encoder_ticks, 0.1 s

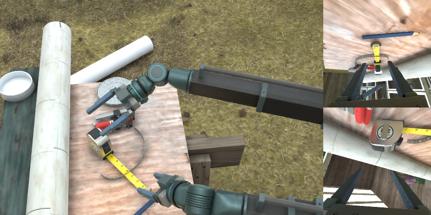R joints -5 166 185 58 -50 -77, 939 64 150, 58 70 -41, -80 58 -14, 80. L joints 9 39 73 32 -51 -44, 721 175 91, 69 -31 -66, 40 92 -1, 56. Torso joints 499. Camera 496 651 1070, 23 -59 -77, -93 -36 0
1990,166,185,2707,1482,1173,80,2148,39,73,2413,1470,1548,56,499

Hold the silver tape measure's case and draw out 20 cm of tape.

1989,166,186,2690,1477,1185,80,2146,40,75,2401,1463,1557,56,516
